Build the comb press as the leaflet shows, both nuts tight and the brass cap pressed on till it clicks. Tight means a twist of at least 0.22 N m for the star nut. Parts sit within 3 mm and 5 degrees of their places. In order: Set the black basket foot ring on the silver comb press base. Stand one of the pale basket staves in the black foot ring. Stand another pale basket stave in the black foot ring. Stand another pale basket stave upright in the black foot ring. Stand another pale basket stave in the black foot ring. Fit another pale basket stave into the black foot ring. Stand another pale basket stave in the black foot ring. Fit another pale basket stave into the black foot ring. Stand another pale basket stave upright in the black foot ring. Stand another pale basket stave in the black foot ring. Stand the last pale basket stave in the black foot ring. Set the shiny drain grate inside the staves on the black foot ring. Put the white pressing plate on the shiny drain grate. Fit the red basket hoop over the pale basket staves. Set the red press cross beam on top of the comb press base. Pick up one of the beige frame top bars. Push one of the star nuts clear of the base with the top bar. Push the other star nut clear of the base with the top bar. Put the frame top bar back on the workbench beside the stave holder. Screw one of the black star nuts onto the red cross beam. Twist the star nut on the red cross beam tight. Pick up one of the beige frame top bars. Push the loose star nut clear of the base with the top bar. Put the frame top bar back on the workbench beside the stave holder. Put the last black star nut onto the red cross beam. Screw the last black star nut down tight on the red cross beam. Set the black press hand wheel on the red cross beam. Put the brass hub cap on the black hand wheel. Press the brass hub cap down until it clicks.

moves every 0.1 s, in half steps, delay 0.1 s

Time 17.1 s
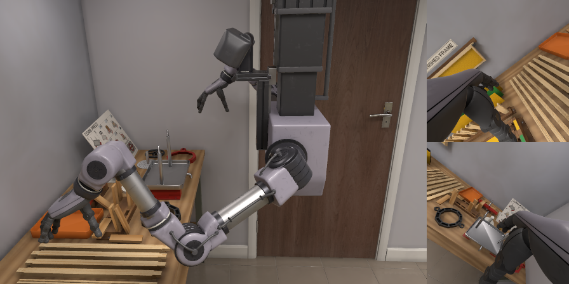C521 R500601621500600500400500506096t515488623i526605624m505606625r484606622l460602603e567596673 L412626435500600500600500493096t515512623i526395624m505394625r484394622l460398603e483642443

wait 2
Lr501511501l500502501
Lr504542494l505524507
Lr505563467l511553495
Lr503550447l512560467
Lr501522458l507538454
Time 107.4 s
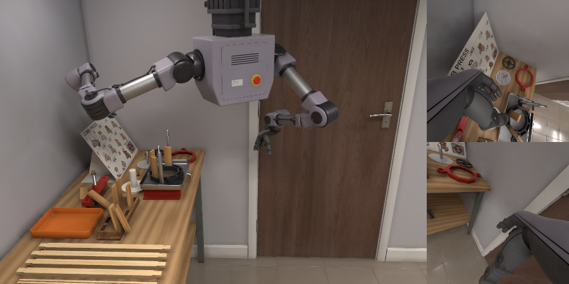C521 R563677682492599486452509587096t515488623i526605624m505606625r484606622l460602603e615603598 L380610654580557482530435430036t515479625i523428625m505428625r489460566l473462560e392581573

B453464524
B448460527
B446458528
B445457528
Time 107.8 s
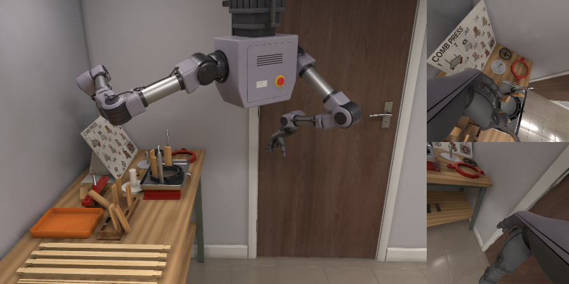C521 R582677674493599485445509583096t515488623i526605624m505606625r484606622l460602603e639603595 L403610632581557488536435433036t515479625i523428625m505428625r489460566l473462560e418581554

B445457528
B448459527
B450461526
B454465524
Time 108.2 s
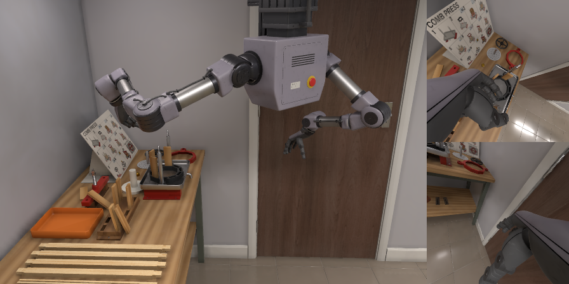C521 R604677667494599485439508579096t515488623i526605624m505606625r484606622l460602603e666603593 L428610611582557495541435436036t515479625i523428625m505428625r489460566l473462560e450581534

B460469521
B467475517
B474481513
B483487509
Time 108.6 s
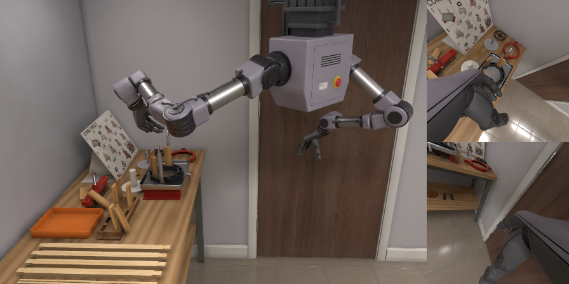C521 R621677664495599485434508575096t515488623i526605624m505606625r484606622l460602603e687603593 L449611596582557500545435439036t515479625i523428625m505428625r489460566l473462560e475581521

B492494504
hold
hold
hold
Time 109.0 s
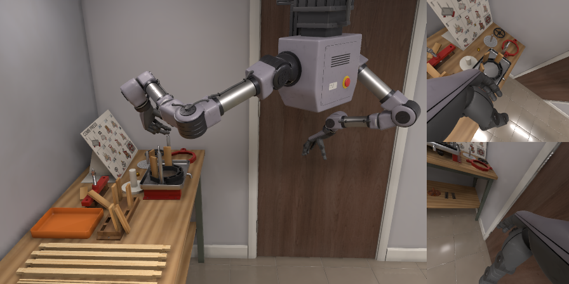C521 R625677663495599485433508574096t515488623i526605624m505606625r484606622l460602603e693603593 L455611592582557501546435439036t515479625i523428625m505428625r489460566l473462560e482581517

hold
hold
L487510498498496506500
L472524494496494512500
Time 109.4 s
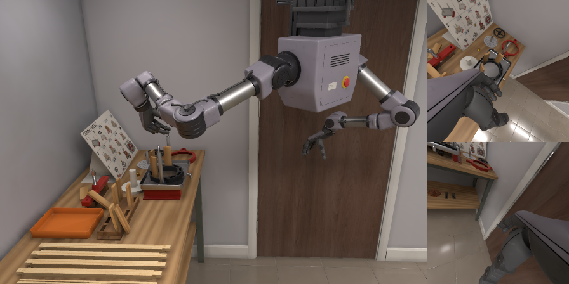C521 R625677663495599484433508574096t515488623i526605624m505606625r484606622l460602603e693603593 L454610592582557501546435439036t515479625i523428625m505428625r489460566l473462560e482581518

L450542490493488520500
L431556485491484528500
L420564483489480534500
L416568479487480538500
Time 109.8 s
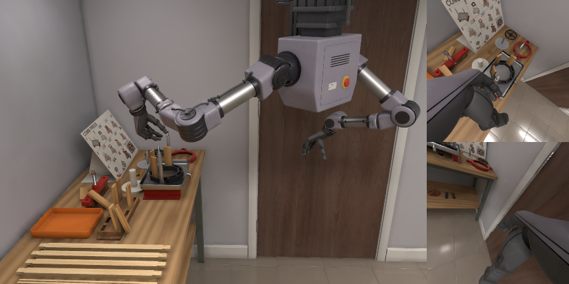C521 R625677663495599484433508574096t515488623i526605624m505606625r484606622l460602603e693603593 L446617591576565504556438445036t515479625i523428625m505428625r489460566l473462560e483585519

L416570479485478539500
L418570479488478539500
L417572477487478540500
L417572477487478540500
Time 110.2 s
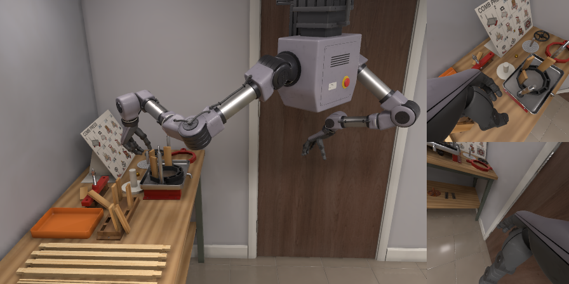C521 R625677663495599485433508574096t515488623i526605624m505606625r484606622l460602603e693603593 L426634586553585508580454462036t515479625i523428625m505428625r489460566l473462560e485594524

L417572477486476542500
L418572476486476542500
L420570477486476542500
L426566479487478540500
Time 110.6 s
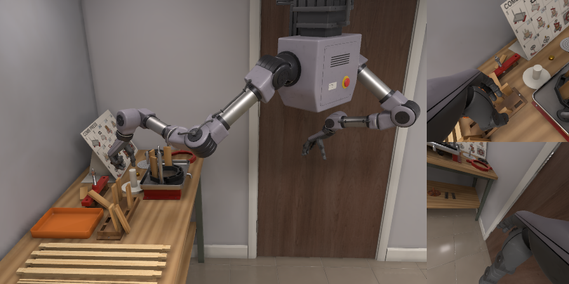C521 R625677663495599485433508574096t515488623i526605624m505606625r484606622l460602603e693603593 L407649581526596506595476480036t515479625i523428625m505428625r489460566l473462560e489605533

L446550485490484533500
L467534490492490524500
L484518495
hold
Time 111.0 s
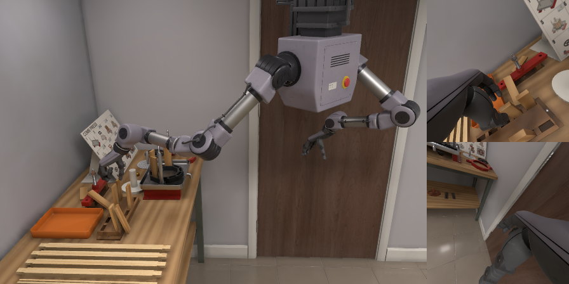C521 R625677663495599485433508574096t515488623i526605624m505606625r484606622l460602603e693603593 L395660578503600501600497492036t515479625i523428625m505428625r489460566l473462560e493612542

L497500500
hold
L500502500t500497500i500501500m500501500
L500508500t500494500i500505500m500504500
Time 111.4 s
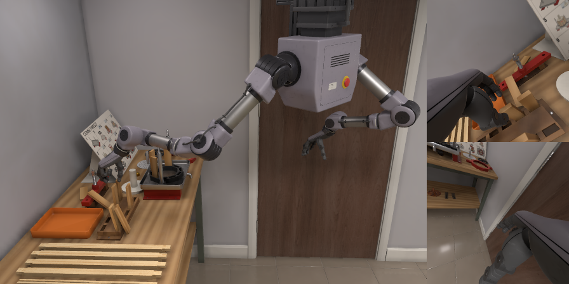C521 R625677663495599484433508574096t515488623i526605624m505606625r484606622l460602603e693603593 L394661578502600500600498493036t515479625i523428625m505428625r489460566l473462560e493612543

L500520500
L500532500500498503500t500495500i500505500m500504500
L498538499t500495500i500505500m500504500
L500536500t500495500i500505500m500504500
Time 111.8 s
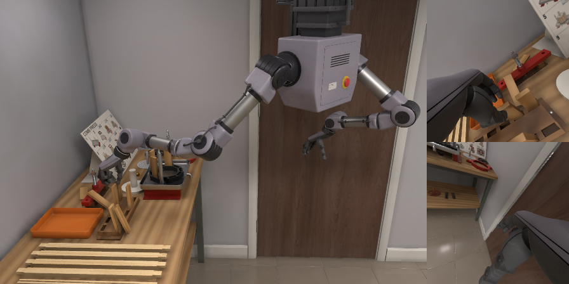C521 R625677663495599484433508574096t515488623i526605624m505606625r484606622l460602603e693603593 L394665578501600500600499493026t515473625i522432625m505432625r489460566l473462560e494613544

L499526502t500496500i500505500m500504500
L500514500t500495500i500505500m500504500
Lt500495500i500505500m500504500
Lt500495500i500505500m500505500
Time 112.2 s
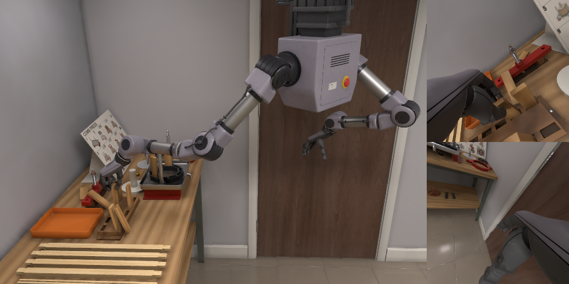C521 R625677663495599484433508574096t515488623i526605624m505606625r484606622l460602603e693603593 L394670578500600500600500494014t515467625i522439625m505437625r489460566l473462560e494615547

Lt500495500i500505500m500505500
Lt500500499i500500499m500505500
Lt501492498i500504499m500502499r500500499l500500499
Lt502480492i499509496m500506496r500500497l500500497
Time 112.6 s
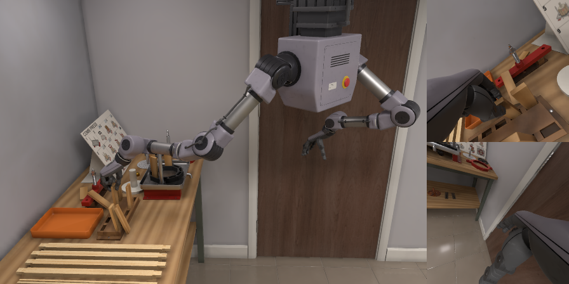C521 R625677663495599484433508574096t515488623i526605624m505606625r484606622l460602603e693603593 L394670578500600500600500494009t515465625i521442626m505441626r489460566l473462560e494615547

L500498500t503470487i499515495m500511494
L500490500t504469485i499517493m500513493r500500497l500500497
L500476500r500500497l500500498
L501452498496500499500t504471486r500500497l500500498
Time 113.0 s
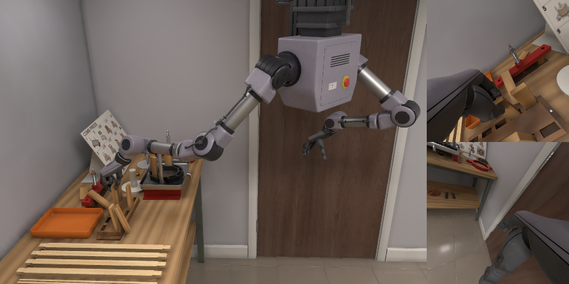C521 R625677663495599484433508574096t515488623i526605624m505606625r484606622l460602603e693603593 L394670578500600500600500494005t515462624i521442626m505442625r489460563l473462557e494615546

L508430499491498498500r500500497l500500498
L516412505487496498500r500500497l500500498
L523406512484494495500
L527406528485490496500r500499497l500499498
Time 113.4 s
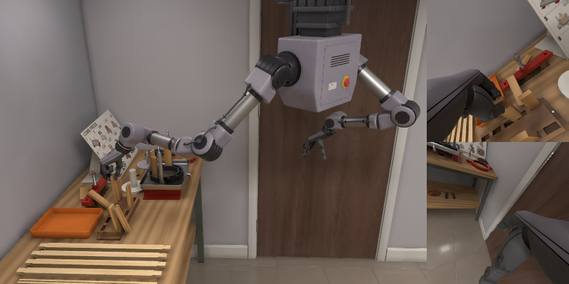C521 R625677662495599484433508574096t515488623i526605624m505606625r484606622l460602603e693603593 L396656578501600494600499495005t515462624i521442626m505442625r489460559l473462554e493613542

L528410546490488497500
L533436565495486496500
L537458583500484497500r500499499l500499499
L540486596505486496500
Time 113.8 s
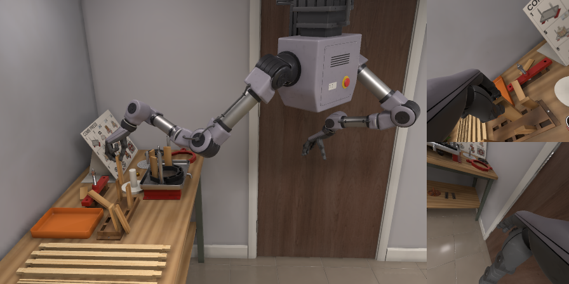C521 R625677662495599484433508574096t515488623i526605624m505606625r484606622l460602603e693603593 L401640584503599487600497502005t515462624i521442626m505442625r488459557l473461552e492613551

L541504599508488496500
L538518602511490498500
L535526599512490501500
L537532601509490504500
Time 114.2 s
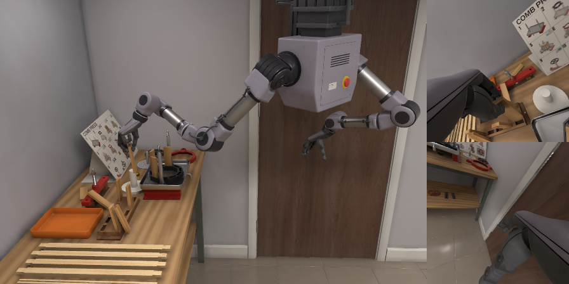C521 R625677663495599485433508574096t515488623i526605624m505606625r484606622l460602603e693603593 L410638606506600493599495513005t515462624i521442626m505442625r488458556l472461552e496616570

L537536593508490506500
L541540581506488505500
L543540565504488505500
L533532540500490503500
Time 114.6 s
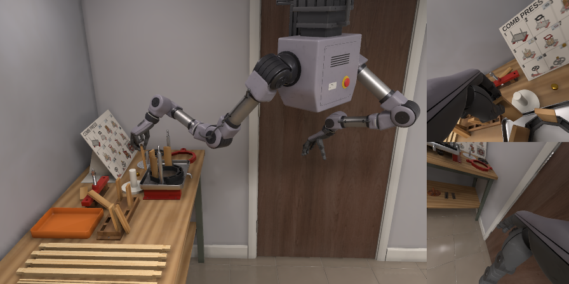C521 R625677663495599485433508574096t515488623i526605624m505606625r484606622l460602603e693603593 L419646626503600499598497520005t515462624i521442626m505442625r488458556l472461552e506619586

L520524520499494502500
L506510505
Lt505471486i499518492r500499500l500499499
hold
